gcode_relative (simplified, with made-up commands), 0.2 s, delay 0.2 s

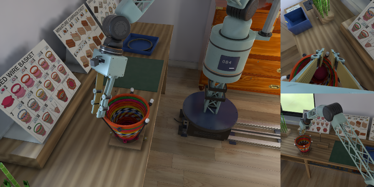R 925 -636 216, 45 -15 -88, -57 -81 -15, 27. Base. Camera 1506 -341 859, -74 -15 -66, -20 98 0

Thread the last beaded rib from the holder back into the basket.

G91 G1 X-13.0 Y3.4 Z22.0
